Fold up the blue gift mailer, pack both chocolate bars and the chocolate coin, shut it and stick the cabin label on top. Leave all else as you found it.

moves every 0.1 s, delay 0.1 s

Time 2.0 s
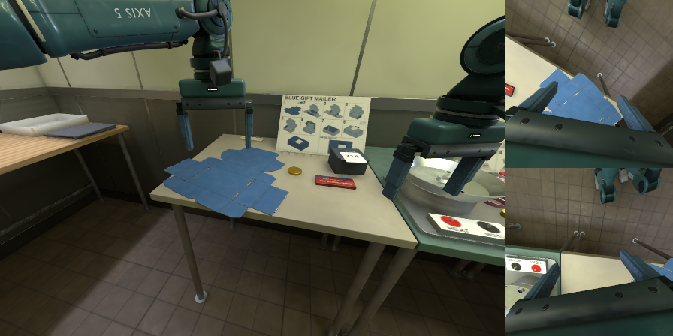C529 R576551318499600500401499489110e619500257 L484537341501600500401501489110e432497288 E495529

hold
R500498500 L500498500
R500493500e500493500 L500493500e500493500
R500486500e500486500 L500487500e500486500
R500481500e500481500 L500481500e500481500
R500476500e499479500 L500476500e501479500
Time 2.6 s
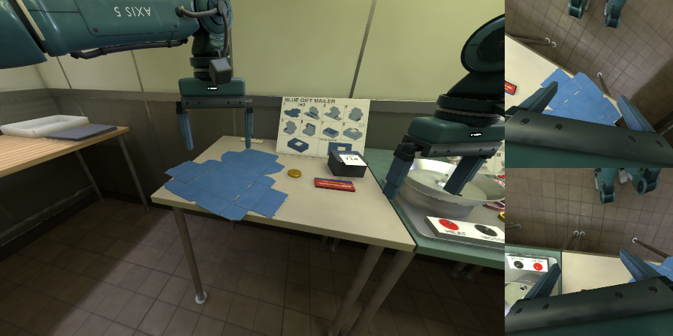C529 R576550318499600500401499489110e619500257 L484536341501600500401501489110e432496288 E495529

R500474500e499477499 L500474500e502478500
R500477500e499478500 L500477500e501479500
R500480500e500479500 L500479500e500479500
R500480500e500479500 L500480500e500479500
R500479500e500479500 L500480500e500479500
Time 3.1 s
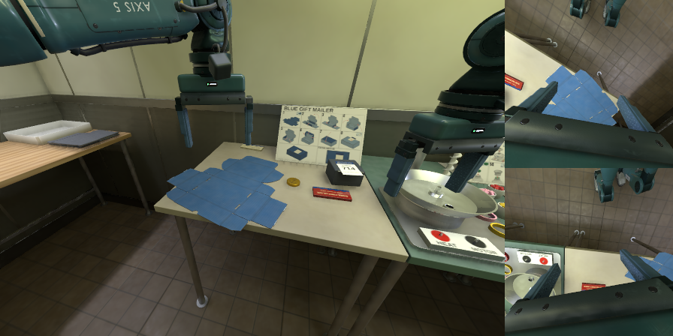C529 R576549318499600500401499489110e619499257 L484535341501600500401501489110e432496288 E495529

R500479500e500480500 L500480500e500479500
R500480500e500480500 L500480500e500479500
R500481500e500480500 L500480500e500480500
R500480500e500480500 L500480500e500480500
R500480500e500480500 L500480500e500480500
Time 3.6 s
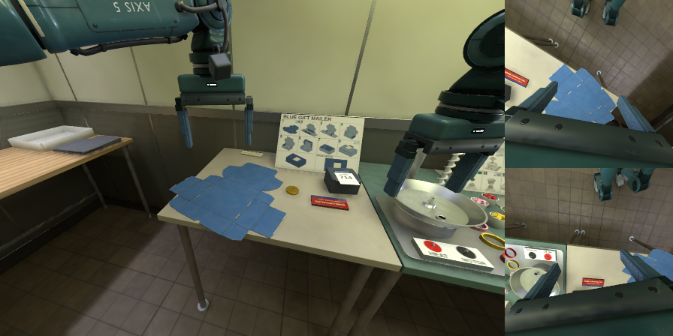C529 R576549318499600500401499489110e619499257 L484535341501600500401501489110e432496288 E495529

R500480500e500480500 L500480500e500480500
R500482500e500481500 L500481500e499481500
R500485500e501482501 L500485500e498481501
R500491500e502487501 L500491500e497486501
hold
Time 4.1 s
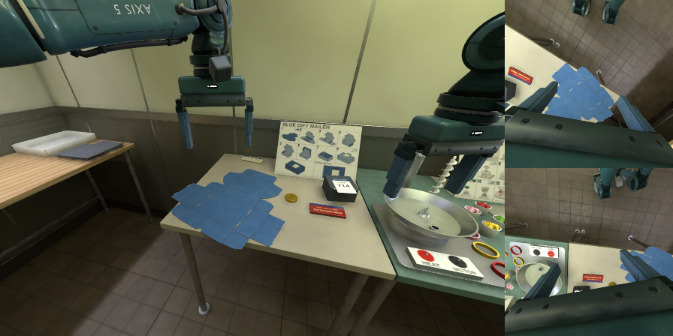C529 R576551318499600500401499489110e619500257 L484537341501600500401501489110e432497288 E495529

L500500500
hold
hold
hold
L501500500500500499500
L505502501500499497500
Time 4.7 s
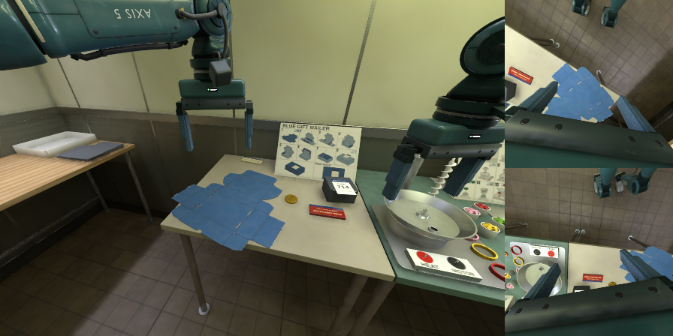C529 R576551318499600500401499489110e620500257 L484537341501600500401501489110e431497288 E495529

L509505501499497495500
L514507500499495492500
L519508500499493489500
L524508500497491485500
L529508499496489482500
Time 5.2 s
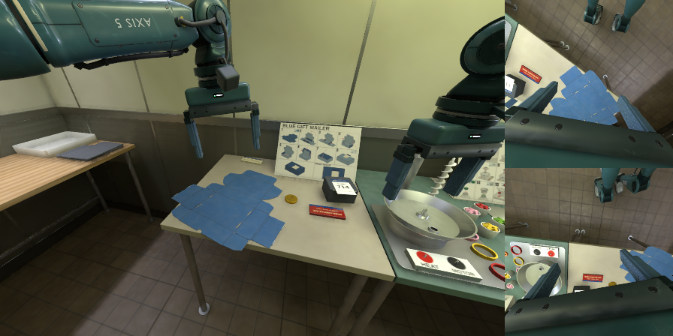C529 R576551318499600500401499489110e620500257 L491540341515599499403515480110e429500290 E495529

L533507499494486480500
L536503498491484477500
L539499497488482475500
L539493498485479473500
L538488499481477471500
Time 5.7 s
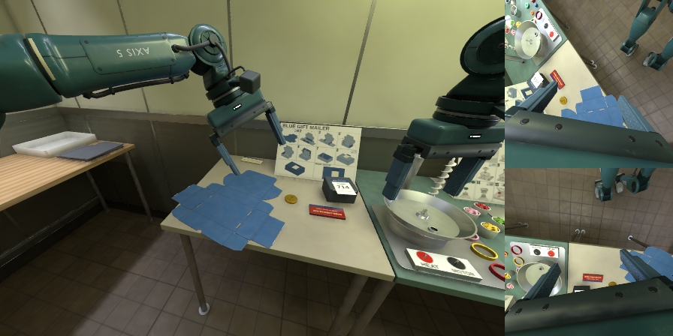C529 R576551318499600500401499489110e620500257 L510542341555584495426545449110e424509294 E495529

L534481501477475469500
L529475504472474468500e482528506
L522469508468474467500e482531506
L514466514463474466500e482532504
L504464519459475465500e482532502
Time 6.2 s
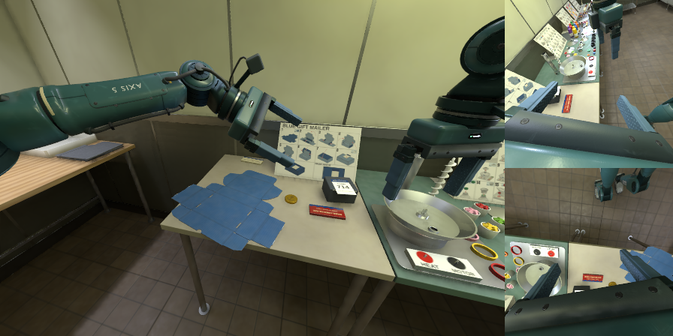C529 R576551318499600500401499489110e620500257 L525529343593537501488533406110e415523297 E495529

L494465525456476465500e482533500
L482469531454477464500e483533499
L472476536452478463500e483533497
L462484539451479462500e483534495
L454494540451481461500
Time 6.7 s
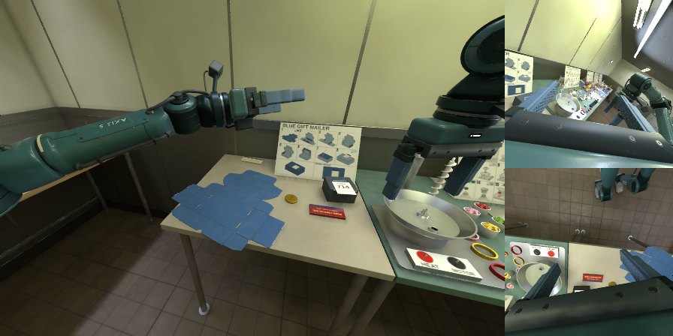C529 R576550318499600500401499489110e619500257 L517514359592485535522445419110e406540296 E495529

L447505539452482460500
L443516536453483461500
L441526532455483461500e486529488
L441534525459482462500e487526487
L441542519461481462500e487523486
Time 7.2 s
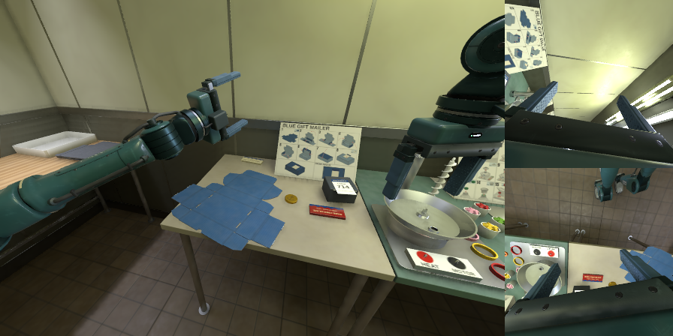C529 R576551318499600500401499489110e620500257 L487521378557479580474404493110e397556289 E495529

L444547511463481464500e487521485
L447549504466481466500e489520485
L450550497469480469500e490519485
L455549491473480472500e490515485
L460548486475480475500e492515486
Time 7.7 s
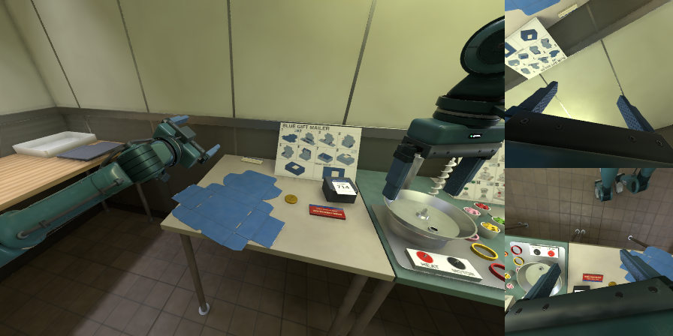C529 R576551318499600500401499489110e620500257 L458547380520512597418447524110e391566281 E495529

L464545483477481478500e493512487
L468541481480482481500
L472534480483483484500
L478529480486485487500
L482525482488487490500
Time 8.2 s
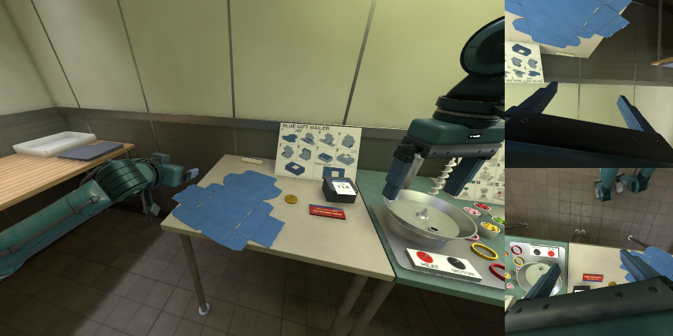C529 R576551318499600500401499489110e620500257 L441569369499544590401489505110e387572274 E495529

L485520485490489492500
L489514487493491494500
L492510491495494497500
L496505495497497499500
hold
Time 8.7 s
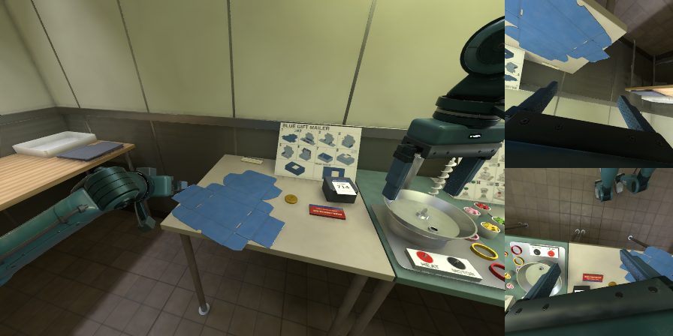C529 R576551318499600500401499489110e620500257 L434578362491557582401500489110e386573271 E495529

hold
L500500500
R501500500
R504501502501501500500
R511503504503503500500
R518506506504505500500
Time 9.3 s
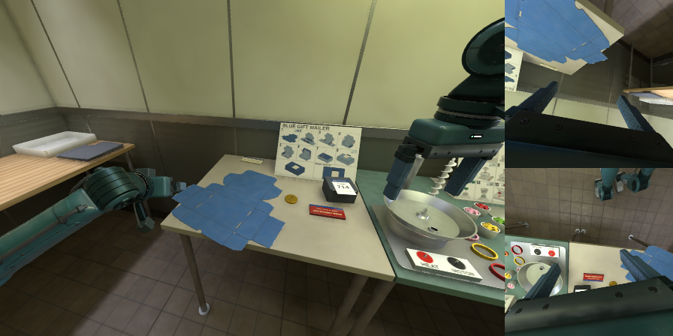C529 R578551319499600502400500491110e621502256 L434578362491557581401500489110e386573271 E495529

R525509508506507500500
R530513511507509500500
R533517512508510500500
R534522514509510500500
R532526515509510501500
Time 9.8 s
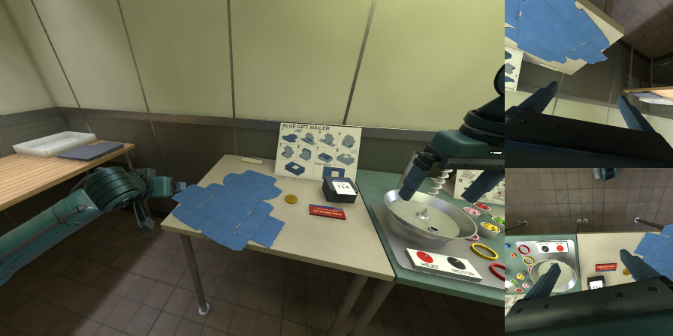C529 R594559325500599515400499507110e629516251 L434578362491557581401500489110e386573271 E495529

R529531517509509500500
R523535520509508500500
R514538524510507500500e508552508
R504538528511505500500e504555514
R492537533511503499500e499554520
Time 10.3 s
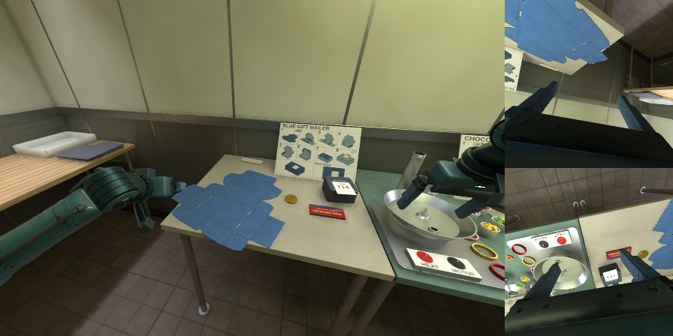C529 R603578337501595532402495520110e635541253 L434577362491557581401500489110e386573271 E495529

R480533536511500499500e493551526
R467526539513497498500e488546530
R458520540514496498500e483541534
R450510541515495498500e479534537
R444501538515493497500e476527539
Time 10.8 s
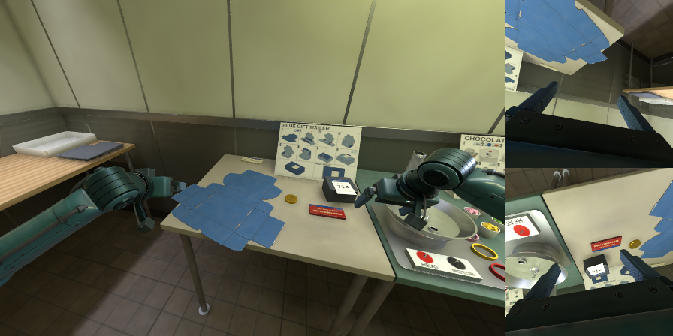C529 R585591357502585553401493514110e627565270 L434578362491557581401500489110e386573271 E495529

R440494534516492497500e474521538
R440488529516491497500e473515535
R442483523515491498500e474510531 L500500500
R446481518514492498500e476505528
R453481514513493498500e479502524
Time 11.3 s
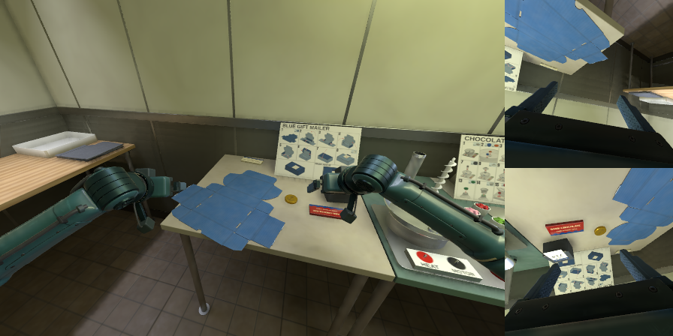C529 R553584371496568573400497497110e613573288 L434578362491557581401500489110e386573271 E495529

R461483509511494498500e482501519
R470486505508495499500e486500514
R481491503505497500500e492500508
R491496502503499500500
hold
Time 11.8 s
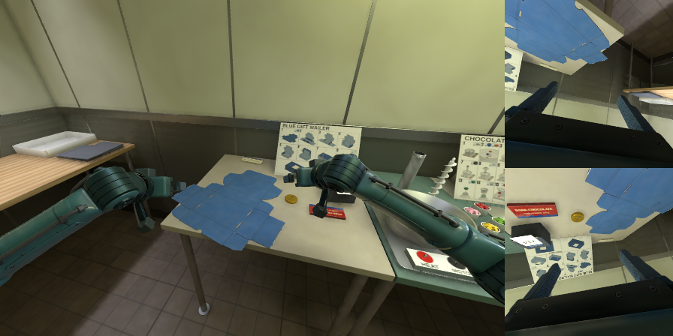C529 R539578374492557581400500490110e606573295 L434578362491557581401500489110e386573271 E495529

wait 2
B501501499
B502504497
B504508494
B506513491
B509517488
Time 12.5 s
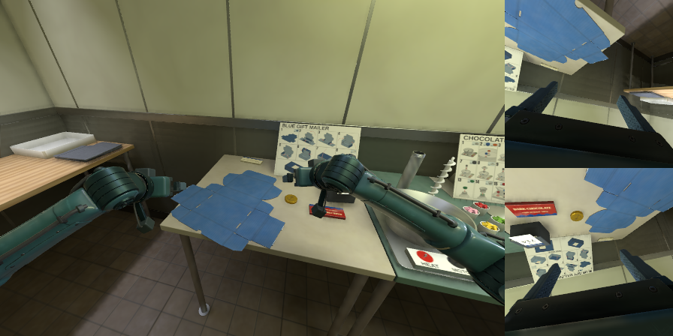C529 R539578374492557582400499490110e605573295 L434578362491557581401500489110e385573272 E494529

B511521485
B513525482
B515528480
B517531478
B518533476
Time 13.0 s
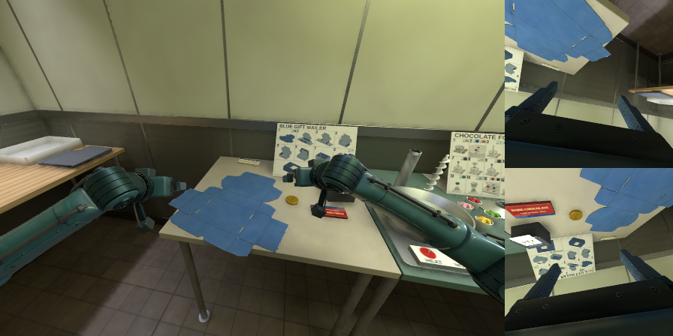C529 R539578374492557582400500490110e605573295 L434578362491557581401500489110e385573273 E494529

B519535475
B519536474
B520537473
B520537472
B521537472
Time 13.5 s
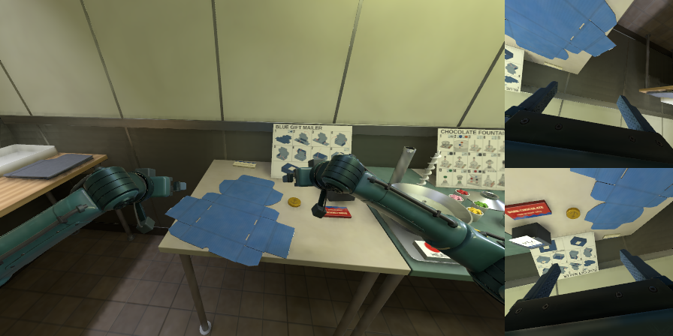C529 R539578374492557582400500490110e605573295 L434578362491557581401500489110e384573273 E495529

B520537473
B520537474
B518534476
B517532477
B516530478
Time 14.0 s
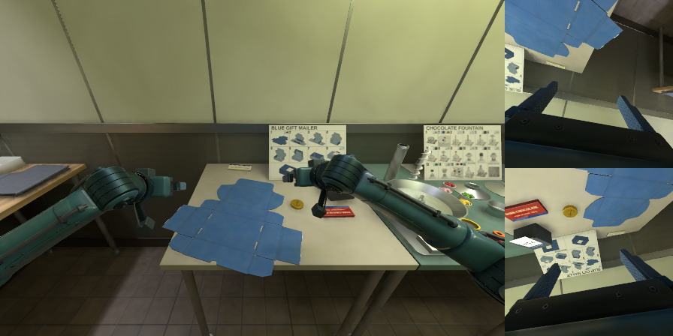C529 R539578374492557582400500490110e605573295 L434578362491557581401500489110e385573273 E495529

B514527480
B512523483
B511520486
B509516489
B506512491
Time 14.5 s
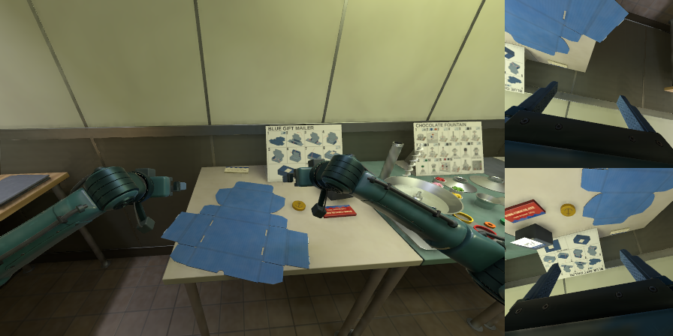C529 R539578374492557582400500490110e606573295 L434578362491557581401500489110e385573272 E495529

B503507494
R501500499
hold
hold
hold
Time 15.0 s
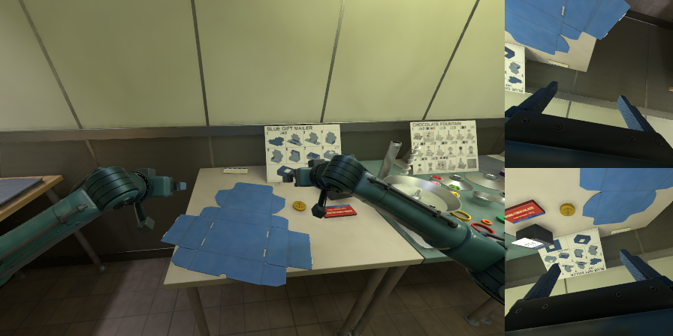C529 R539578374492557582400500490110e606573295 L434578362491557581401500489110e386573271 E495529

hold
E503508
E510530
E518554
E522566
E518555
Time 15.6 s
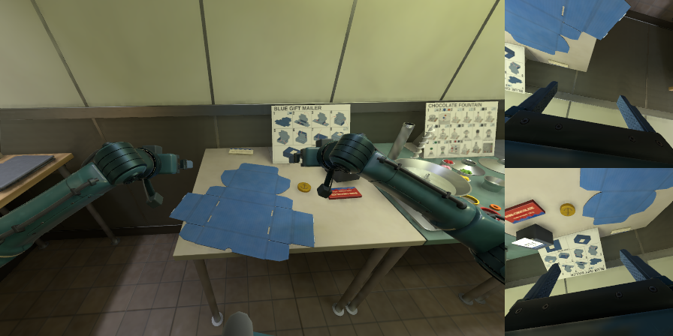C539 R548575372496557582400500496110e610570290 L442574367496557582400500495110e389570279 E498539

hold
hold
hold
hold
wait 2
R497502500499501500500 L501502497500500498491
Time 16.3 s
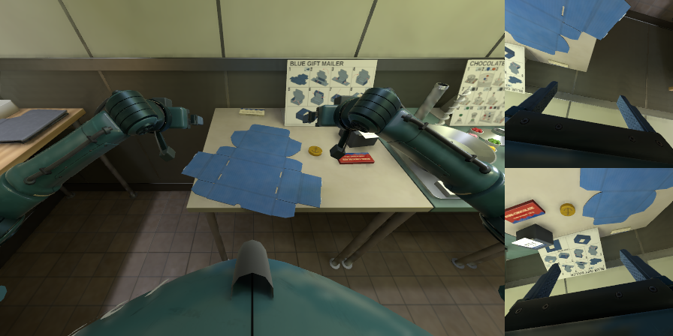C546 R553572372499557582400500500110e612567287 L447572370499557582400500498110e390568284 E500546

R481514501494503501500 L504512484500500489500
R464528502489506502496 L507522469499501479486
R454534501486507502500 L508527462499501473500
R454534501486508502500 L509527461500501473490
R456534501486508502500 L510527461500501473500
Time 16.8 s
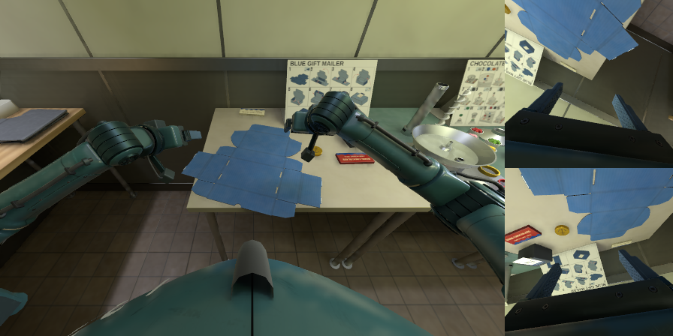C546 R536586372506572569401498510106e594573299 L451583355520554582407536499084e382573267 E500546

R455535502485508502496 L510528461499501473490
R454534502485508502500e450502517 L509528462499501473500
R455534501486507502500 L509527462499501473491e486492454
R461532500488506502500 L510526462499502474500e490492459
R467531501490505502500 L511525463499502475491e498501460
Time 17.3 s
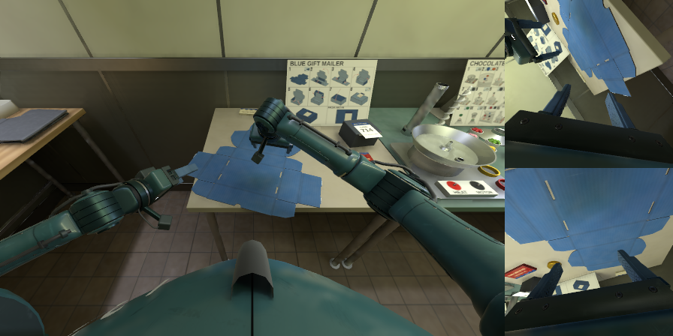C546 R512604372512587547403500525102e567575306 L456598335544538581435576500065e374572242 E500546

R478534501493504502500 L510524465499501475500e508516455
R488538500 L509524466499501476500
R496533500499501501500 L509525466499501477491
R499517500 L509527464499501476500
L512529463499501475493
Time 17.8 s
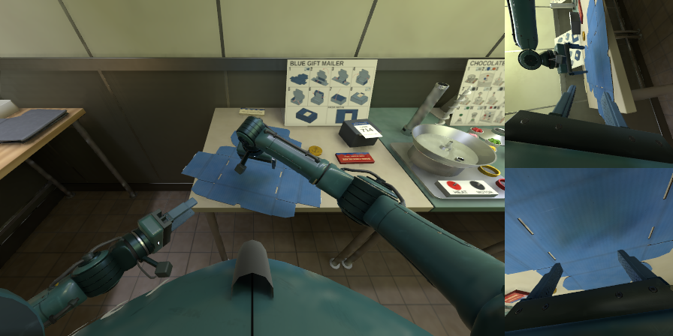C546 R506619373512591540404500529102e558579305 L461611316558515580474597500047e388586211 E500546

L521531463500500477500
L533530467500500483500
L544527474500500491500
L540519484
L522509493e519507496
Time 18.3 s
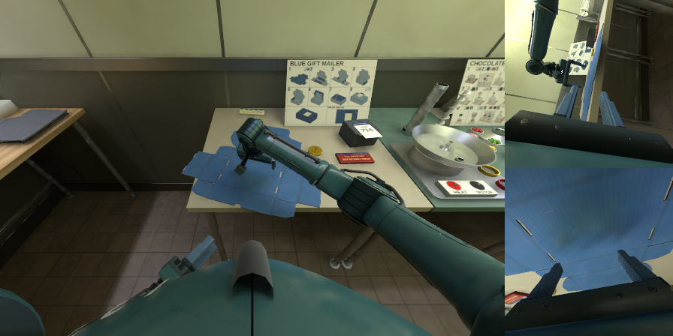C546 R506619373512591540404500529102e558579305 L478626301560500580500600500041e415597194 E500546

Le504501500
L500501500499501500500
hold
hold
R497513500500498499500
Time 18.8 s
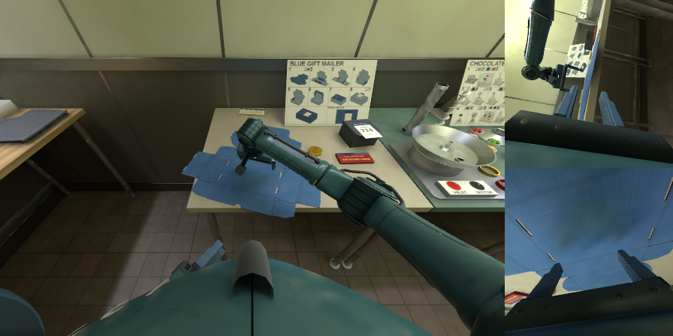C546 R506620373512591540404500529102e559579305 L480627300561500580500600500041e416598194 E500546

R495525501
R496525501
R499516501
R500508499
R500505499499499500500
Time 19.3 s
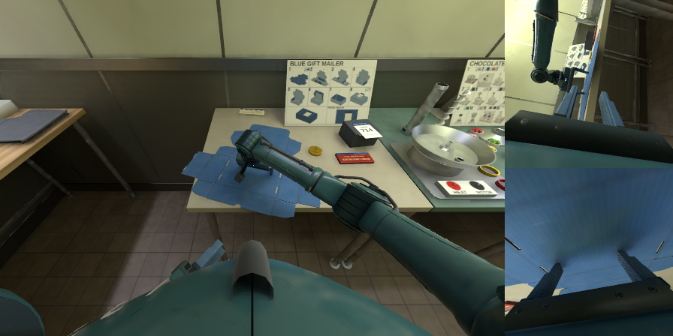C546 R504628373512590541404500527102e556581303 L480627301561500579500600500041e415598194 E500546

hold
hold
R500505497
R499506486499496500500
R499507472499492500500
R499508465499490500500
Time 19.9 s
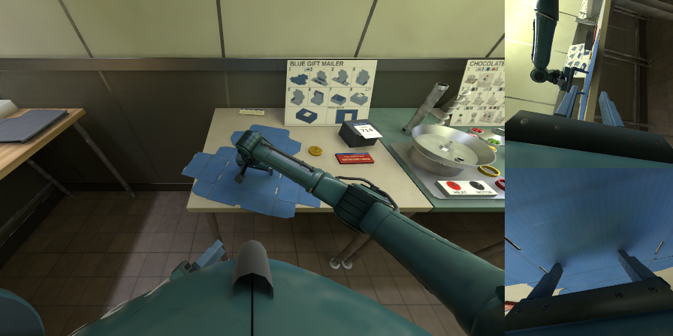C546 R504628370510590542403500523102e560584301 L480627301561500580500600500041e416598194 E500546

R499509464498490500500
R499509464498490500500
R499509463498489500500
R499509463497489500500
R499510465497490500500
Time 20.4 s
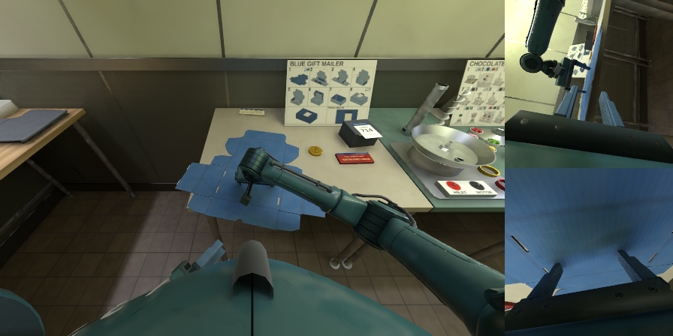C546 R503628353502590544400500504102e570590296 L480627301561500579500600500041e416598194 E500546

R500510476
R500510488
hold
hold
R506487496495502501500
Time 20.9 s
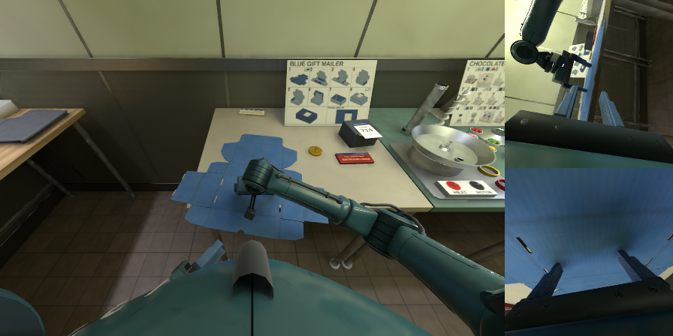C546 R503628346499590544400500497102e573591294 L480627301561500579500600500041e416598194 E500546

R512466497493505503500
R516460505491511507500 L500499500
R517474507486517510500e502491507 L499500502500501500500
R516485508484520511500e501494505 L497503513500505500500
R516490508484520511500 L495505524500509500500
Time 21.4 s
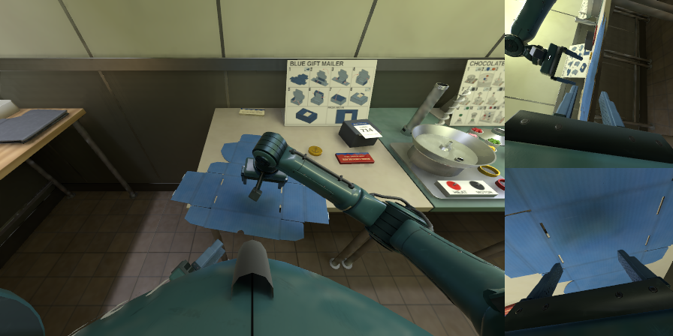C546 R510615347495596528402490517102e574587297 L480626301562500579500600500041e413599198 E500546

R515493508484520512500e502496502 L493506530500510500500
R515494508484520512500e508490505 L496506530500510500500
R516494508484520511500e514485507 L506503529500507500500
R516494508484520511500e512489505 L514502525500503500460
R515494508484520512500e509493502 L512501515
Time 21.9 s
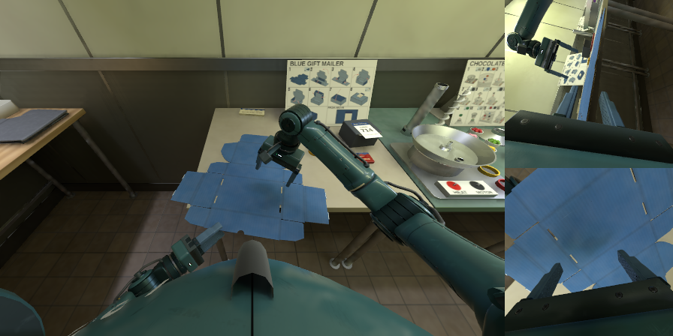C546 R518611351481598502419483556102e579583299 L480629317573500568500600500041e404603219 E500546

R515495508484520512500e511492502 L505500505
R515495508484519511500e510493501
R516494508485519511500
R516494508485520512500
R516496508484520511500 L500500499
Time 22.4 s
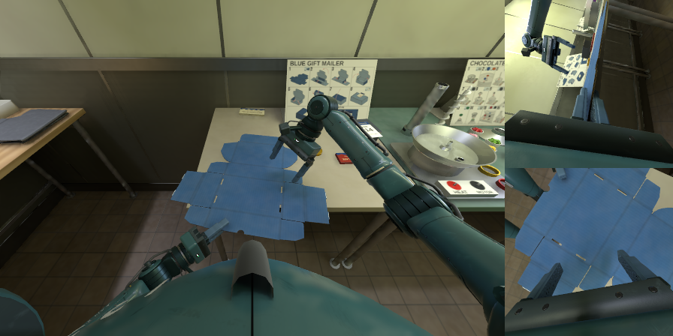C546 R526608356458589485449490585102e583580300 L482629320573500568500600500003e404604221 E500546

R515496508484520511500 L504500495500497500500
R515495508484520511500 L507500491500494500500
R516495507484520512500 L509499488500492500500
R515495507485519512500 L509499488500492500500
R515495507485519511500 L510500489500493500500
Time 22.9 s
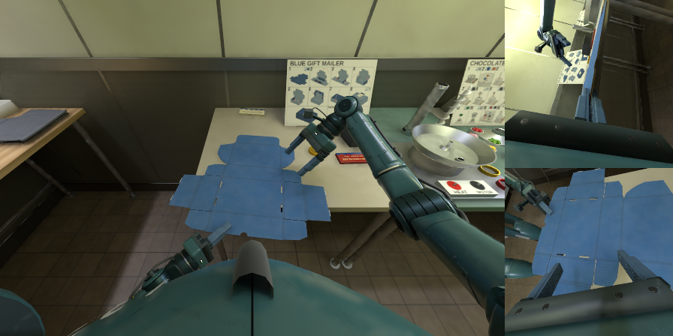C546 R534605360433572481484512598102e585581298 L485629315567500575500600500003e413606211 E500546

R515495508484520511500 L509500490500493500500
R515497509484520511500 L506502493
R515501509485520511500 L502505497
R514508511485520511500 L500507500
R513515513486518511500 L500506501
